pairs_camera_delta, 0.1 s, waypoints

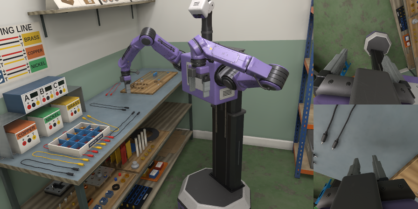R -214 -101 1964, 8 93 37, -32 -32 89, 34. L 195 -61 1218, 8 92 37, -47 -29 83, 94. Base. Camera 714, -8 -92 -37

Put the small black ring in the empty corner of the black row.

R: position x=+36 y=-27 z=+59 rotation rx=+1.4 ry=+8.8 rz=+3.2 | L: position x=+0 y=-1 z=+0 | base forward=-1 left=+0 turn_left=+0.0
